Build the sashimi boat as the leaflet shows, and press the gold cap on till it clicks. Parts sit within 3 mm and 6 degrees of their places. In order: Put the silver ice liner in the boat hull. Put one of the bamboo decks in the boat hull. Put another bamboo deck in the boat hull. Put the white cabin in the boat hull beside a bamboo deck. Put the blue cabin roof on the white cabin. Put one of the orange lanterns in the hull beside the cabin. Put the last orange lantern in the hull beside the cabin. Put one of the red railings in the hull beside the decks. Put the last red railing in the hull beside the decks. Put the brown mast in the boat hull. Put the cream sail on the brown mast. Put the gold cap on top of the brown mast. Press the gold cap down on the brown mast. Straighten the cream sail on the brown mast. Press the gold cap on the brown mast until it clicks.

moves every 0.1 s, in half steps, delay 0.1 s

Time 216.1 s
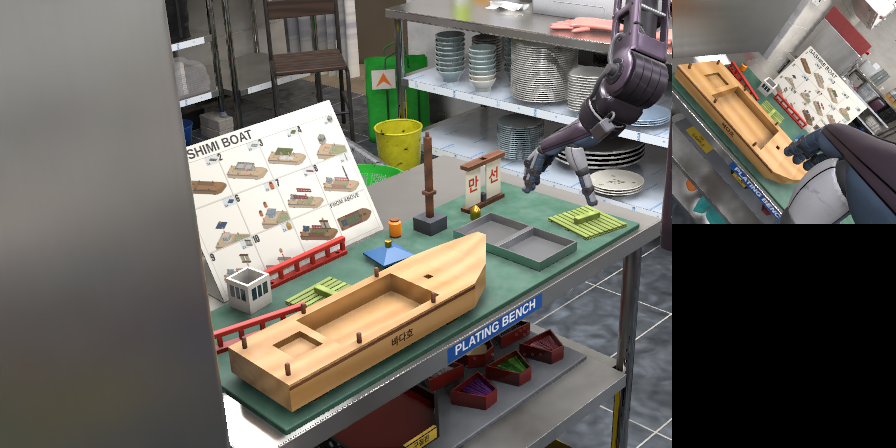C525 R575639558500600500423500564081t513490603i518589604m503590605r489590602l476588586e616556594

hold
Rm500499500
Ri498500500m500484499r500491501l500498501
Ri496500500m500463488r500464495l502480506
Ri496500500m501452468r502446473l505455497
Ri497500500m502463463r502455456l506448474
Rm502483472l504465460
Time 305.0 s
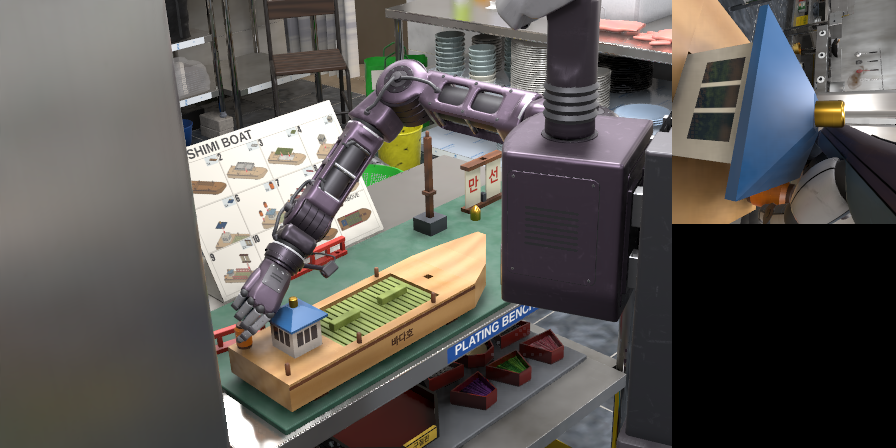C525 R455693563436577503495499400012t513521605i512555606m506537556r491534550l482534545e526616612

hold
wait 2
Rt501503499i501496499
Rt499500500i500500501
Rt500498500i500502500
Rt500496500i500504500
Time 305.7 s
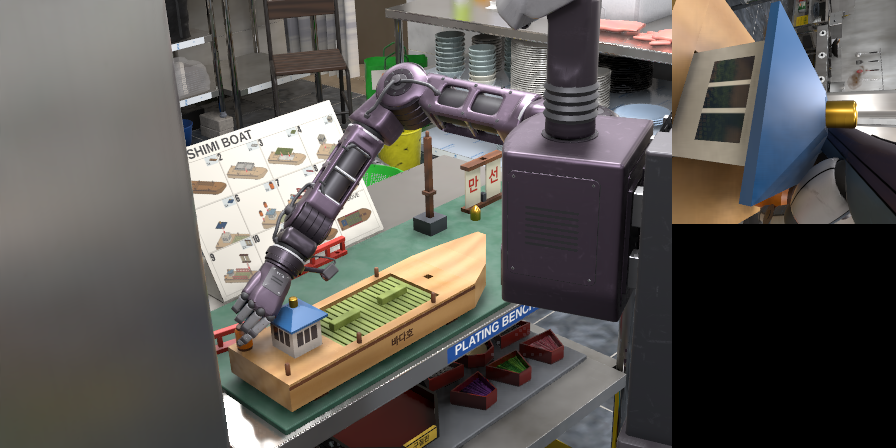C525 R455694563436577503495499400014t512520605i512556607m506537556r491534550l482534545e525617612

Rt501490500i500511499m500500502r500500501l500500501
Ri500512499m500499503r500499502l500499502
Rt500495499i500508499m499500505r500498503l501498503
Ri500502500m499500505
Rr500500502l501499502
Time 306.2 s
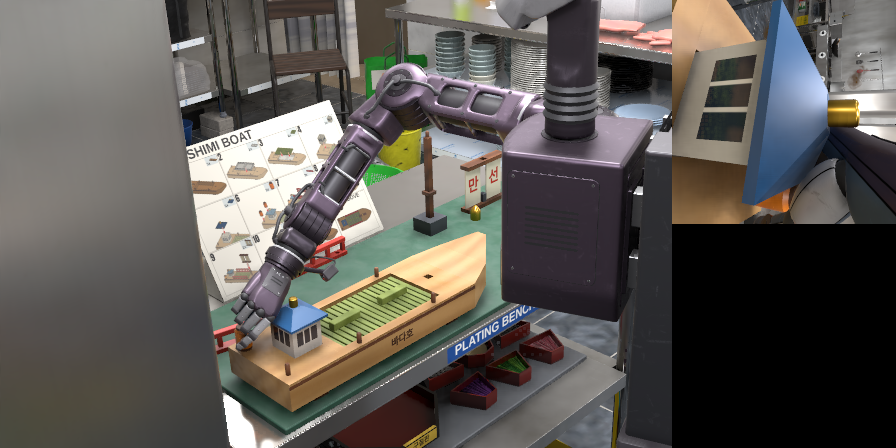C525 R455694563436577503495499400028t513512604i512568605m505536560r491533553l482532548e525617612

Ri500499500l500500501
Rr500500501
Rr500500501l500501501
R502486499r500500501
R502466499
R493456508500506500500r500501501l500500501
R475464523500516497500
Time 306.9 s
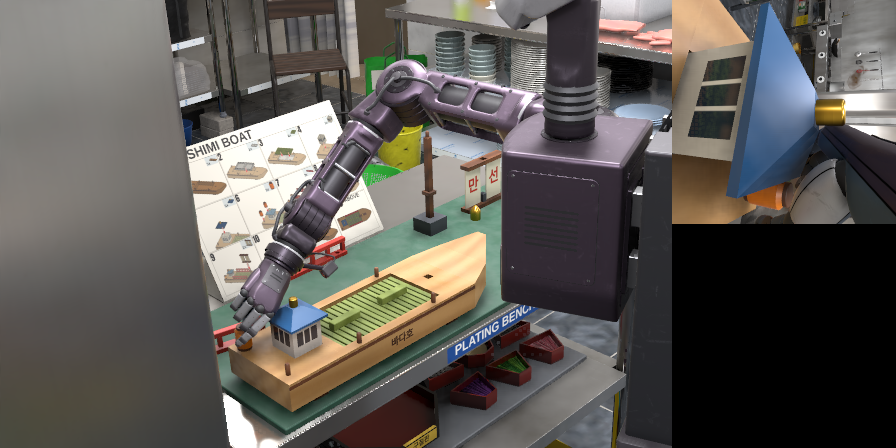C525 R455691564436577503495499400027t513512604i512566605m505536562r492533555l482533549e526612612

R461482541500528497500
R451500548502536496500
R451510548499538496500
R453514547499540496500
R454514546499540496500
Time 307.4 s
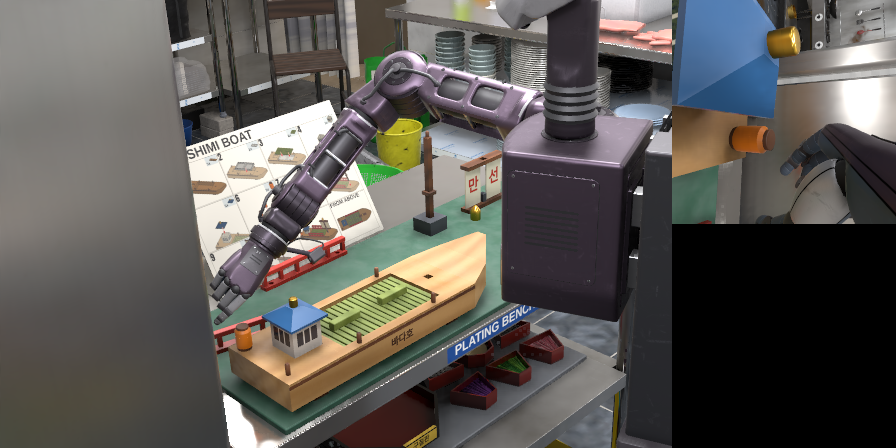C525 R446688573440578516473499404027t513512604i512566605m505536562r492534555l482533550e524612610

R456514545500540497500
R456514545500540497500
R456516545499540496500
R456520548499540496500
R454524546498536497500
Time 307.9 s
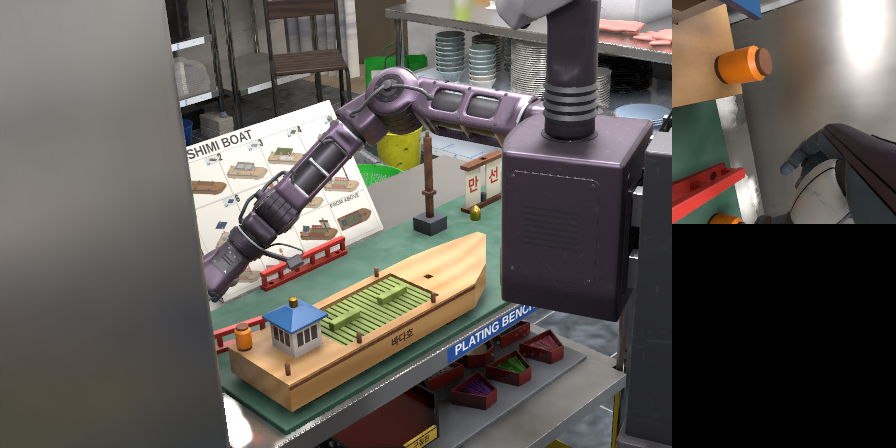C525 R436692586452581534442500418027t513512604i512566605m505536562r492534555l482533550e520617605

R460526540499528498500
R469524525500518500500e480534463
R480524517500512500500
hold
R496504505
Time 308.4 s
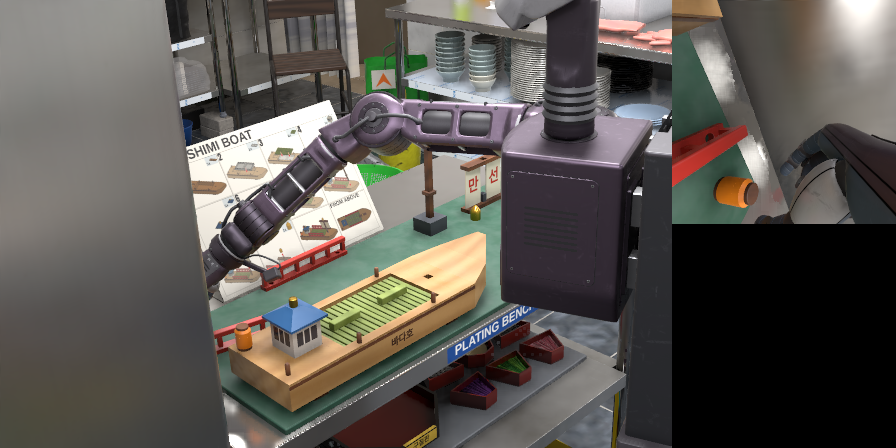C525 R427699595461582543426500433027t513512604i512567605m505536562r492534555l482533550e514624595

R500500500
hold
R500498497500500500500
R504512495501500502500
R502526496
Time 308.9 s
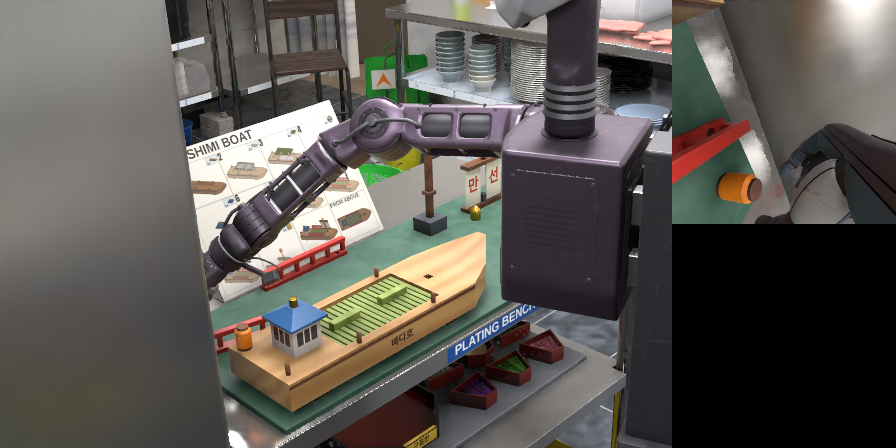C525 R427699595461582543425499433027t513512604i512566605m505536562r492534555l482533550e515624595

R500536500e516560518
R498534501e510556507
R500530500
R500518500
R502516496
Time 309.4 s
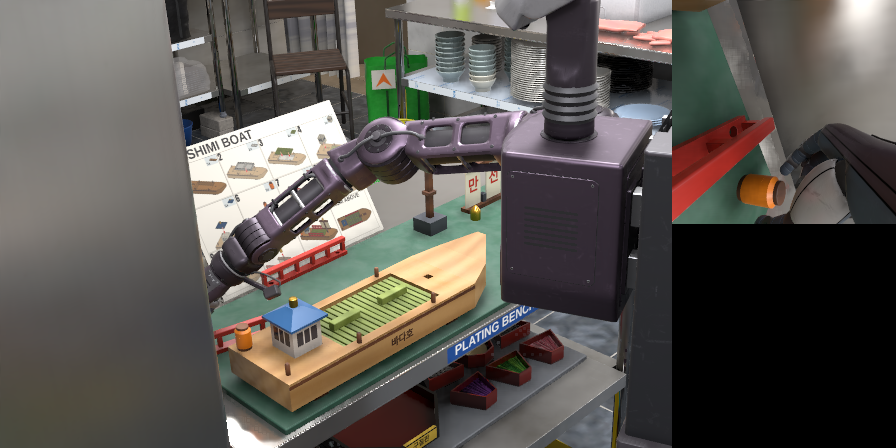C525 R427706596461581543425499433027t513512604i512567605m505536562r492534555l482533550e517635597

hold
hold
hold
Rt500505500i500495500
hold
Ri500495500
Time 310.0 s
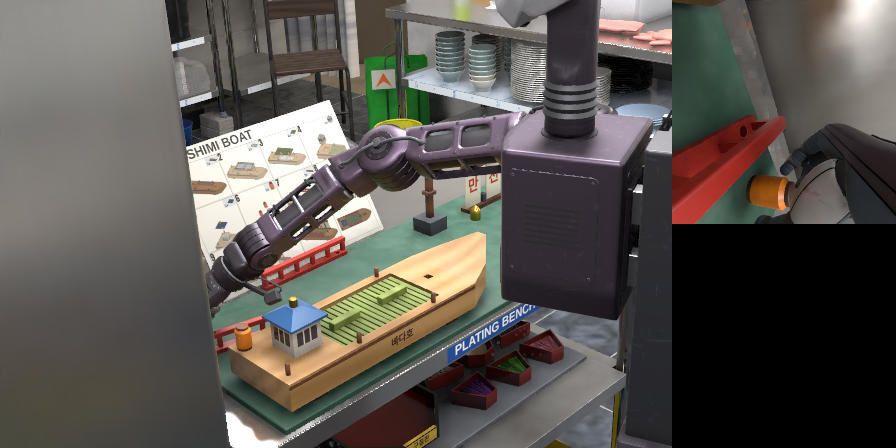C525 R427709596461581543425499433024t513514604i512565605m505536562r492534555l482533550e517637597

Rt500504500i500495500
Ri500495500
Rt500503500i500495500
Rt500503500i500495500
Rt500503500i500495500
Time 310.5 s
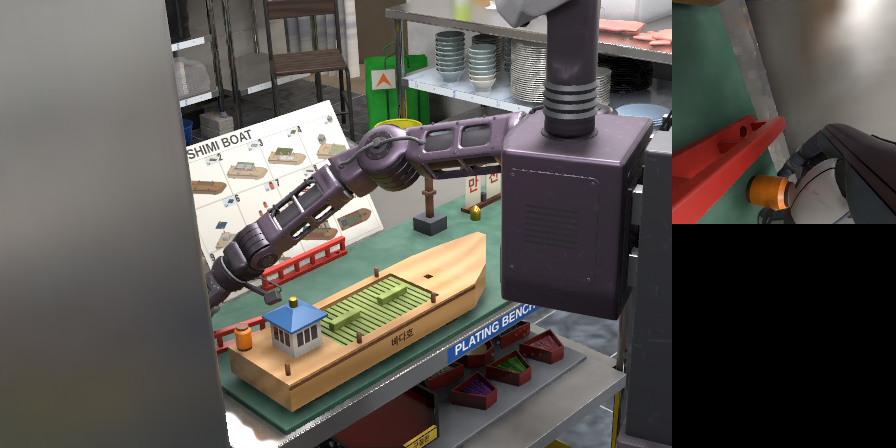C525 R427709596460581543425499433016t513519604i513558605m505536562r492534555l482533550e517637597

Rt500503500i500495500
Rt500501500i500497499
Rt500505499i501494498m500500499r500500499l501500499
Rm500500497r500500497l501500498
Rt501507499i501494499
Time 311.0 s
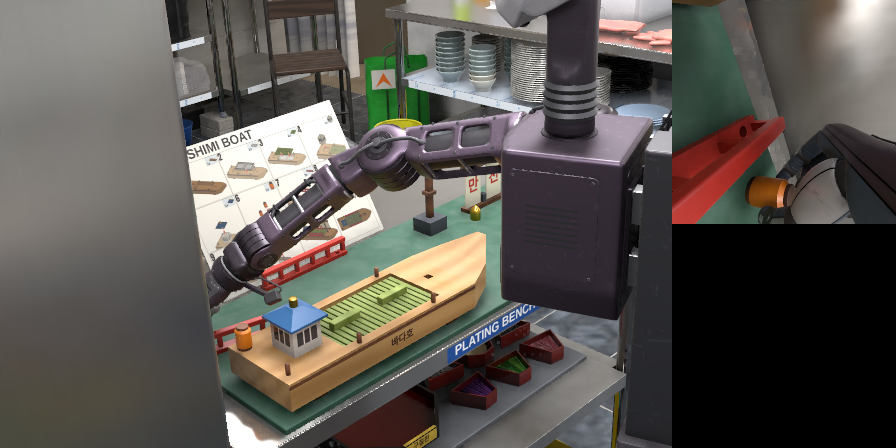C525 R427708596461581543425499433013t513520604i513555605m505536562r492534555l482533550e517637597

Rm500500497l500500498
Rm500500497r500500498l500500498
Rt500506499r500500498
hold
Rm500501499r500501498l500501499
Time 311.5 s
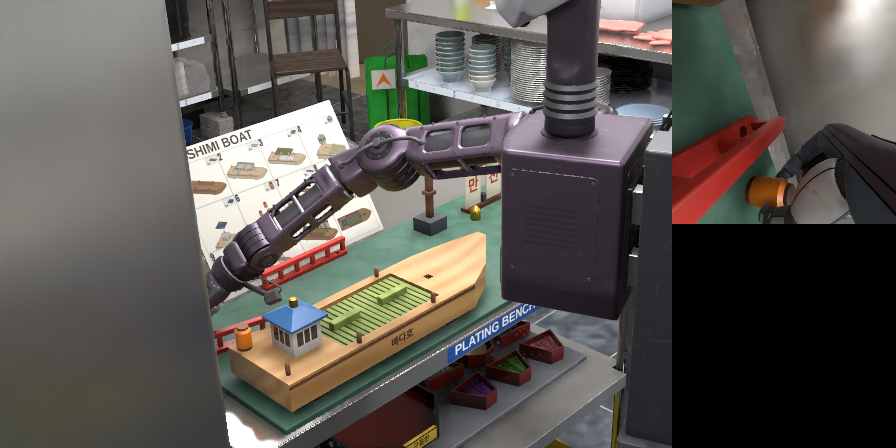C525 R427709596461581543425499433013t513520604i513555606m505536557r492534551l482533547e517637597

R502484496
R502462496e507478522
R507436485e516472543
R511416472e526470553
R520418443e521470542
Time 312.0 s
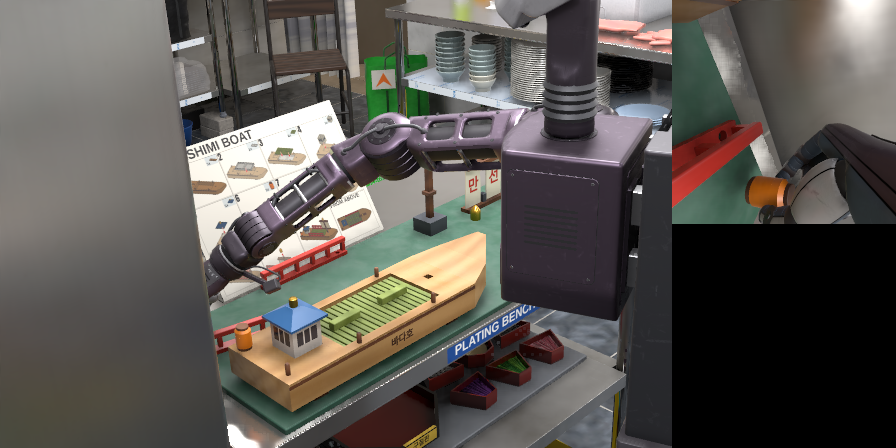C525 R427701594461581543425499433013t513520604i513555606m505537556r492535550l482534546e518633600

R527436415e512480523
R536460394e507490510
R543470389501500502500e499494498
R551476390
R556478394
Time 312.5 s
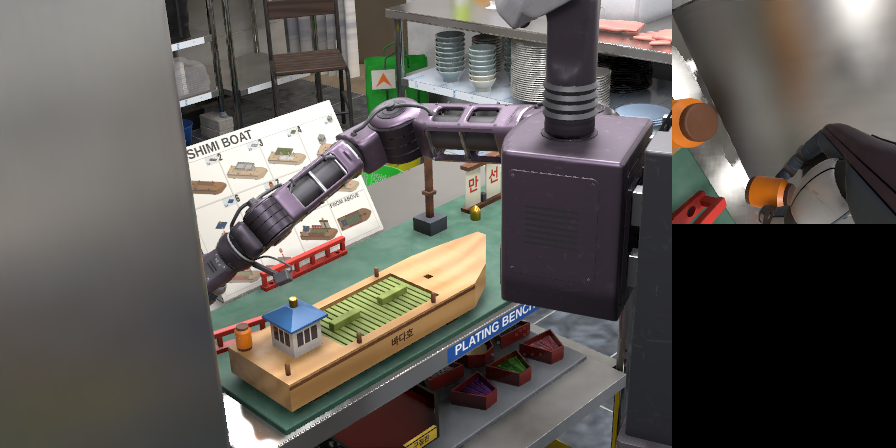C525 R436687570460581544425499434013t513520604i513555606m505537556r492535550l482534546e521629606

R565480400
R575482406
R586484417e495496494
R594488428t501506499l500501499e496498495
R599490445e498494497
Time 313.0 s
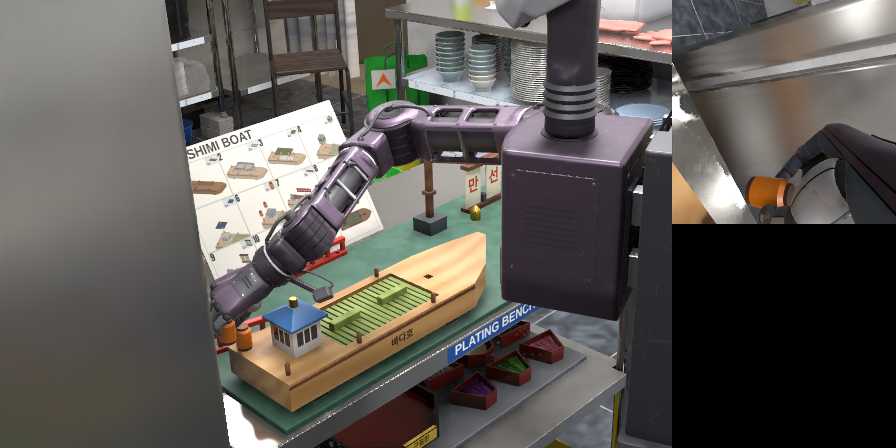C525 R453683551460581543425498433013t513520604i513555606m505537556r492535550l482534546e519629604

R598494458e499494498
R583504471e499498498
R563514478e498512494
R538524487502500499500e498516494
R517530493
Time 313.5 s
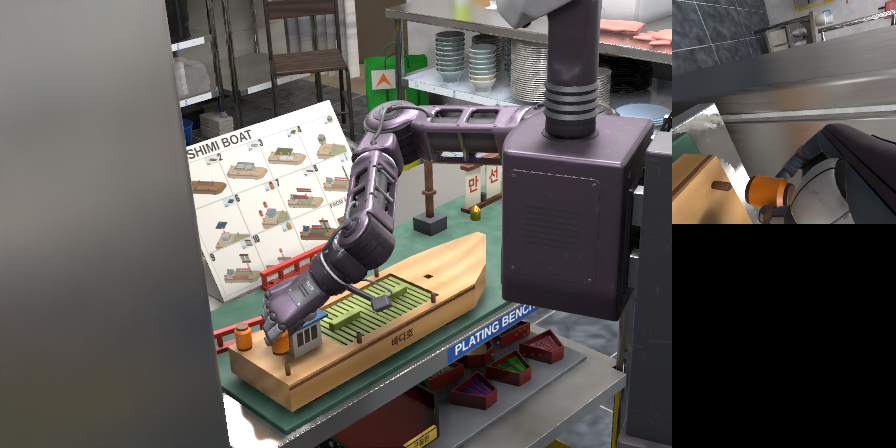C525 R473684542459580543425498433013t513520604i513555606m505537556r492535550l482535545e519630603

R505524496
R502514499
hold
hold
hold
R499498498500500497500
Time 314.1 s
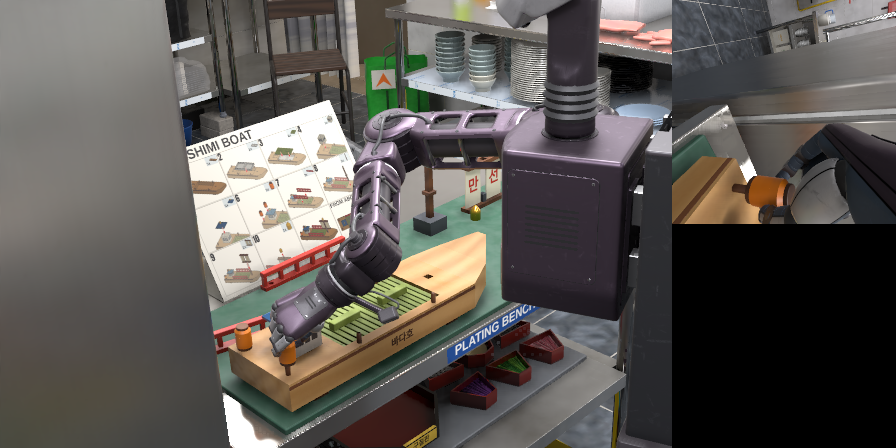C525 R473688542460580544425499433013t513520604i513555606m505537556r492535550l482535545e519632603

R497498500502500496500
R497500500
hold
R502506499
R502508499
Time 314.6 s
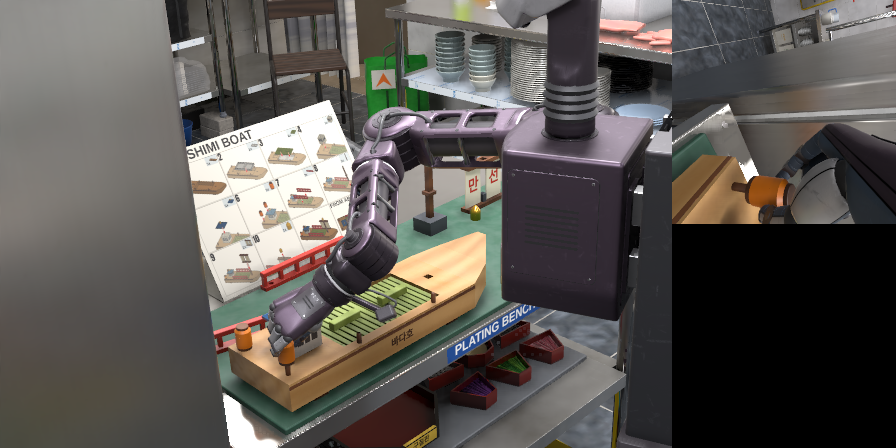C525 R473688542461581544425501433013t513520604i513555606m505537556r492535550l482535545e519632602

R502512499
R500512497
R500516497
R500520497
R502520499
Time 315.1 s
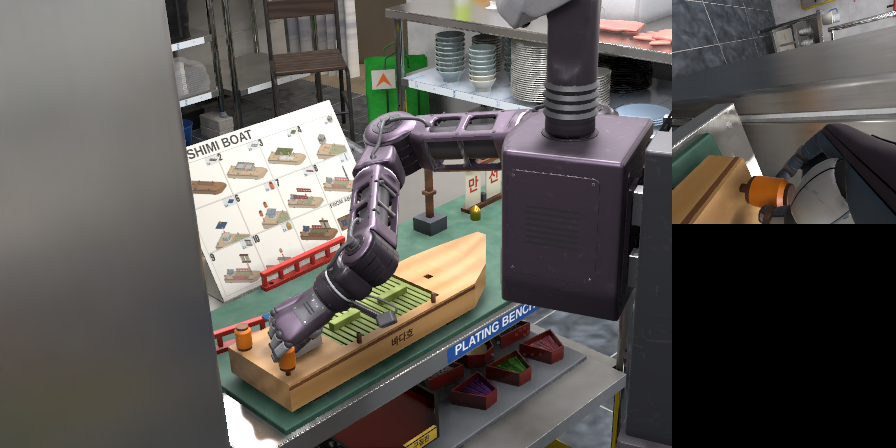C525 R473691542461581544425501433013t513520604i513555606m505537556r492535550l482535545e519634602

R502514499
R502506499
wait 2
Rt501503499i500497499
Rt501500500i500499500
Rt500498500i500502500
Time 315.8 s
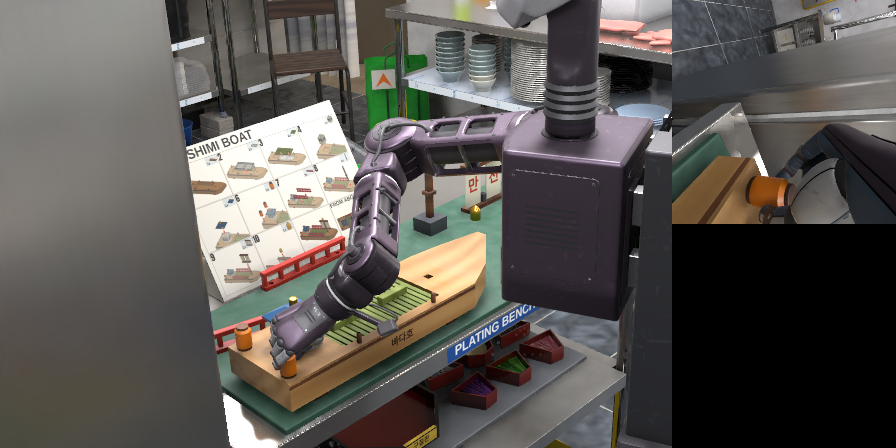C525 R473694542461581544425501433013t513520604i513555606m505537556r492535550l482535545e519636602

Rt500496500i500504500
Rt500490500i500512500m500500501r500500501l500500501
R499500498t500492500m500500502r500500502l501498502
Rt500496500i500507500m500500504l500499503
Rm500500504l500500502
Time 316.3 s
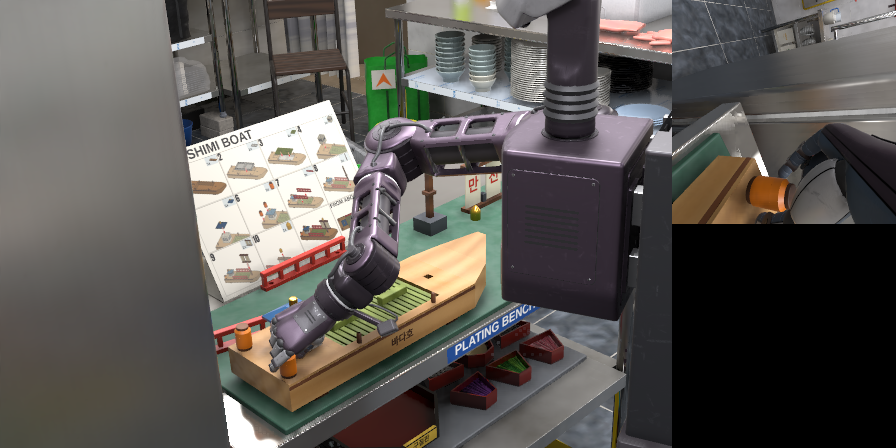C525 R473694542461581544425501433026t513512604i513565606m505537557r492535550l482534546e519636602

Rm500499504r500500502l500500502
hold
hold
Rr500500502l500500501
R502488499
R502466499
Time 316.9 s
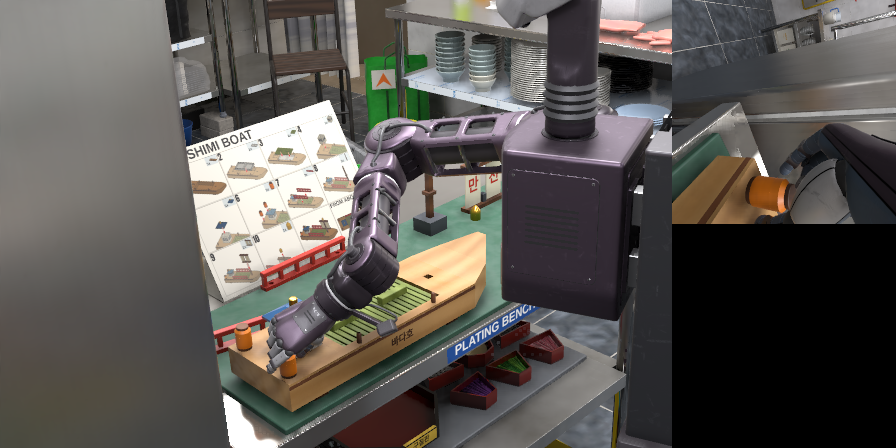C525 R473693542461581544425501433027t513512604i513567606m505536562r492534554l482533549e519636602

R501438502499500498500e498452507
R499416508498504497500r500499501e501432514
R493410528492512493500
R486420552487522489500
R482446573481528487500l501499501e536440548
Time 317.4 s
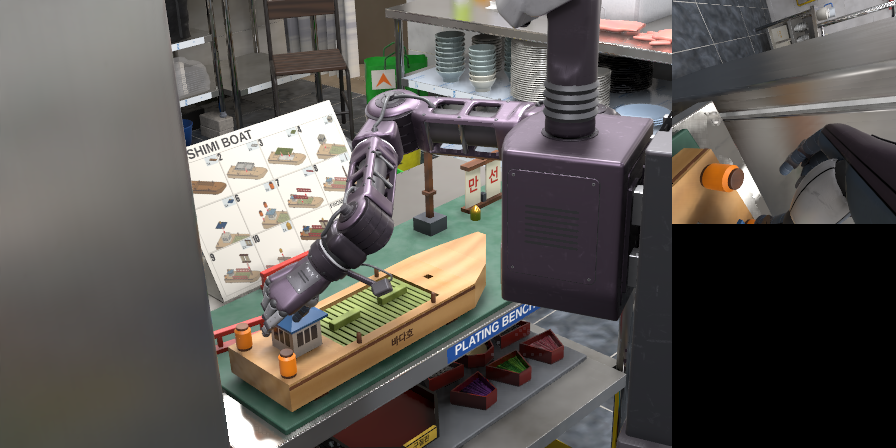C525 R472677546466583543422501437027t513512604i513567606m505536562r492534555l482533549e520625605

R477474584478530487500e539456546
R477496584478532487500
R480510581478532487500
R488514578477532489500
R493520575477532492500
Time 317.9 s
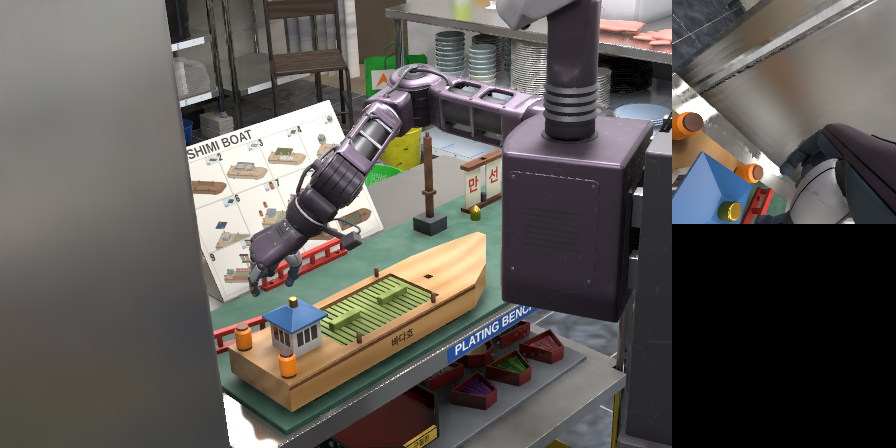C525 R468674566486593533409501459027t513512604i513567606m505536562r492533556l482532550e529618616

R498522571475532493500
R499524570475532493500
R504526569476532495500
R506526565475532496500
R509530563473532497500
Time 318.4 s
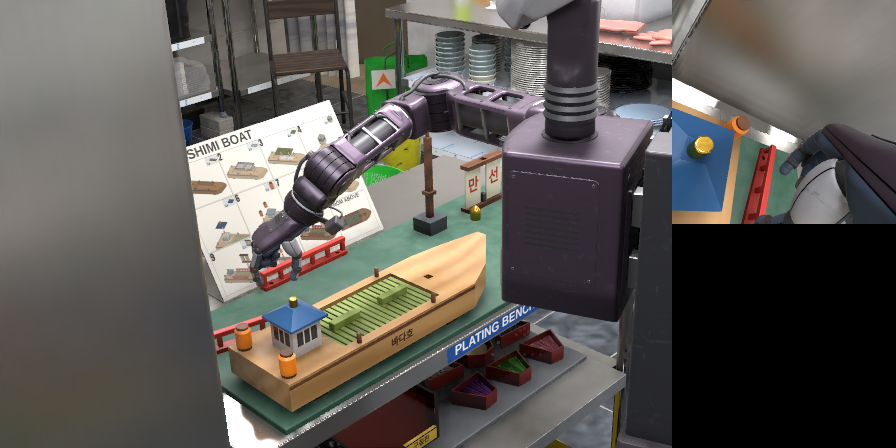C525 R468680583498599515401500484027t513512604i513567606m505536562r492533556l482532550e539624626

R511530562474532499500
R512532561476532501500
R515530561474532502500
R517532560475532503500
R518532559475532506500
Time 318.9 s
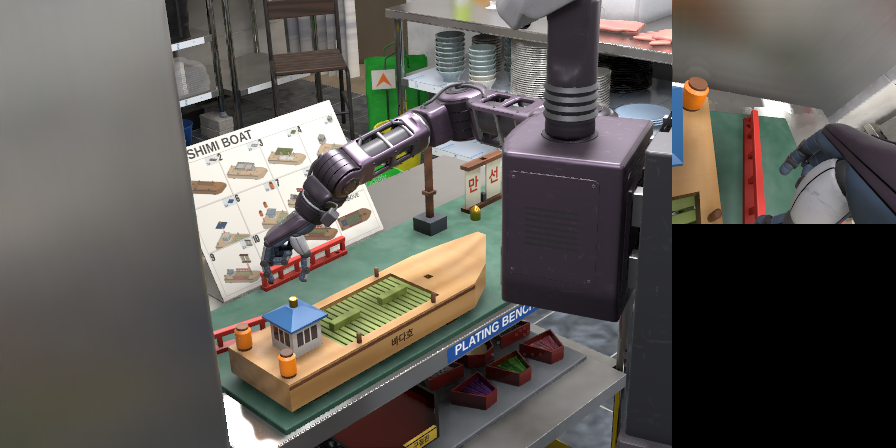C525 R471688599499600491401500514027t513512604i513567606m505536562r492533556l482532550e553633633

R518532561475532506500
R517528564476532508500
R516526565476532508500
R515526568477532509500
R515522571477532512500e543512508
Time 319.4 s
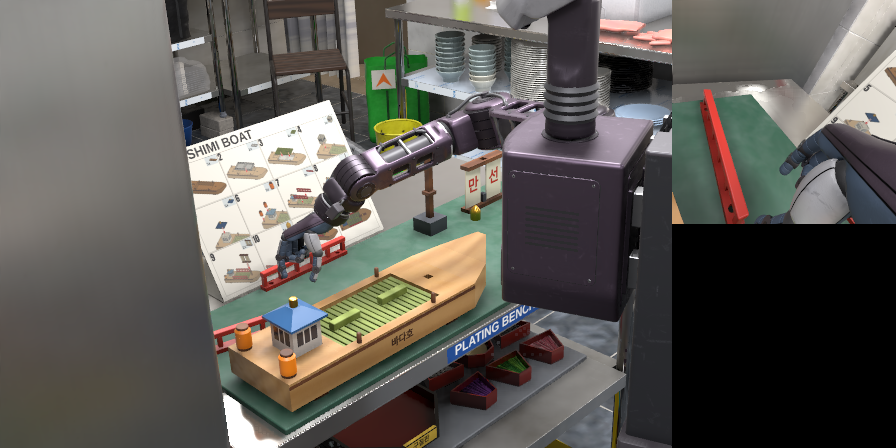C525 R474695613489596474407500538027t513512604i513567606m505536562r492533556l482532550e563638636

R513518575478532514500
R510510577478530514500
R506504582481530514500
R504496586481532514500
R499486590482532516500
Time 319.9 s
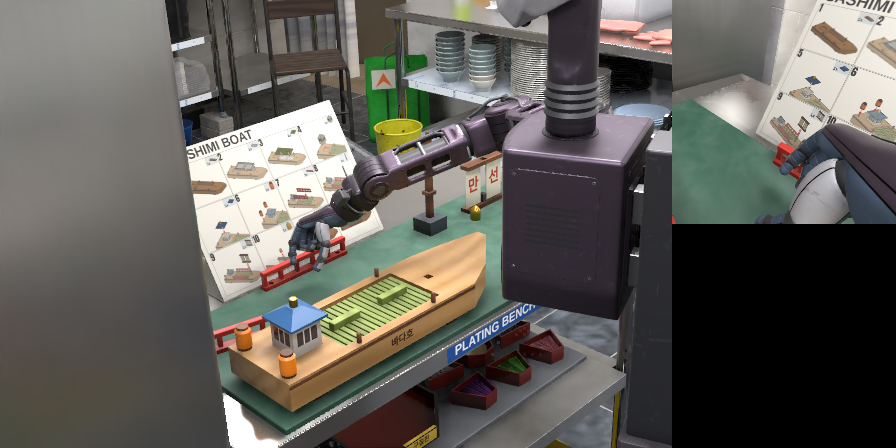C525 R476698632470588462420499560027t513512604i513567606m505536562r492533556l482532550e572640637

R496484590483528515500
R494484586489520513500
R493494572494514509500
R495508554
R498514531
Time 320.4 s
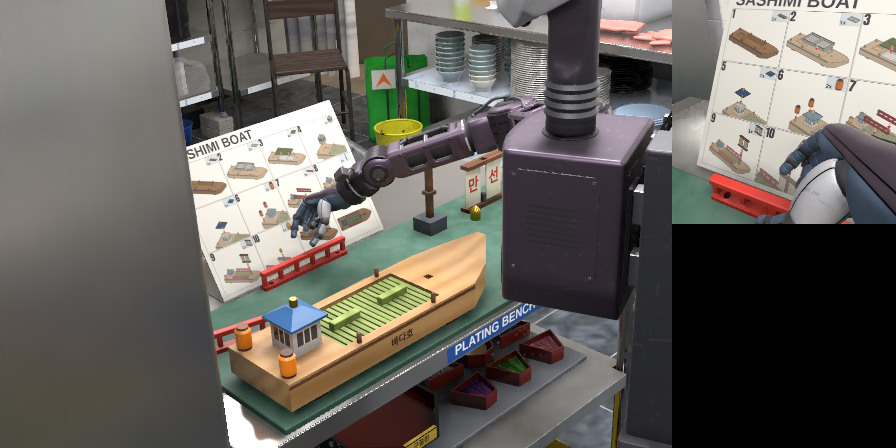C525 R475695652455580460433499574027t513512604i513567606m505536562r492533556l482532550e573640638

R499508513500500500500
Re496496501
hold
hold
hold
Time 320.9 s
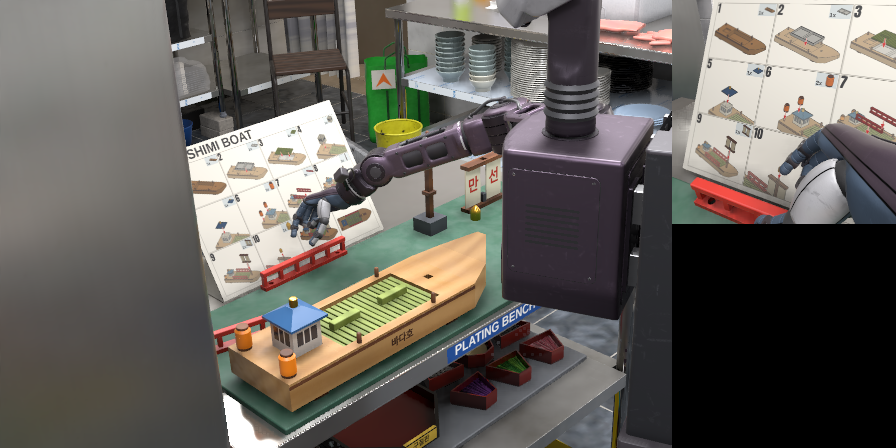C525 R474697655455579460433499574027t513512604i513567606m505536562r492533556l482532550e571641637

hold
hold
hold
R501498494
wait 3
R500516497t500505500i500495499
R500532497
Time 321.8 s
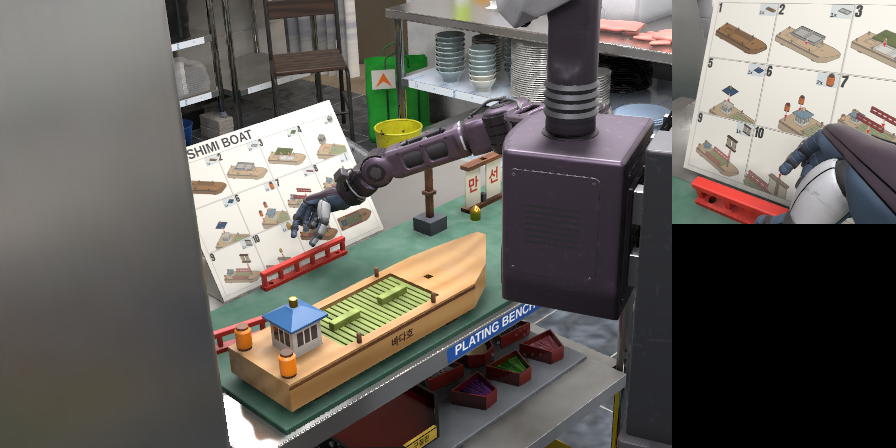C525 R474697655455579460433499574027t513512604i513567606m505536562r492533556l482532550e571641637

R499540496t500505500i500495500
R498534497t500504500i500496500
R499526498l500500499
R500520497t500505499i500494499m500500498r500500498l500500498
R500510497t500501500i500498500m500501500r500501500l500501500
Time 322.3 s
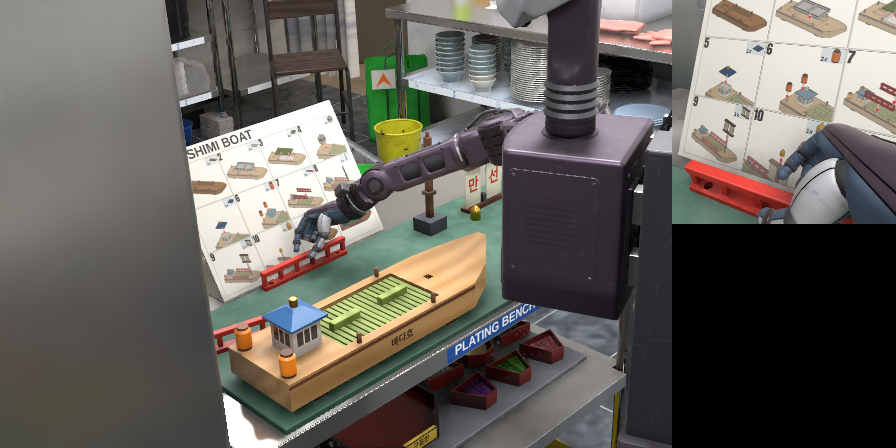C525 R474705655455579459433499574017t513518604i513560605m505536562r492533556l482532550e569646635

Rt500505499i500495499m500500499r500501498l500501499
Rt500501500i500499500m500500501r500500501l500500501
Rt500499500i500502500m500500501
hold
Rt500503501i500498501
